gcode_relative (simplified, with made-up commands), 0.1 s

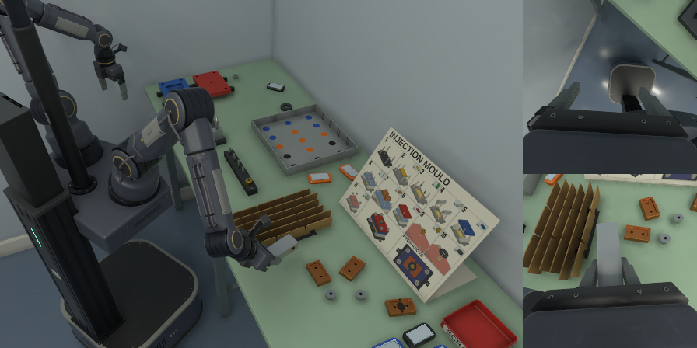R 100 -647 96, 63 -16 -76, -25 -97 0, 40. L 330 259 161, 0 0 -100, 0 -100 0, 110. Base. Camera -502 -1065 1058, 59 44 -67, 60 -80 0

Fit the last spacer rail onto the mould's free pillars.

T1 G91 G1 X0.6 Y0.4 Z13.1 A-0.2 B3.1 C0.5 S0.6
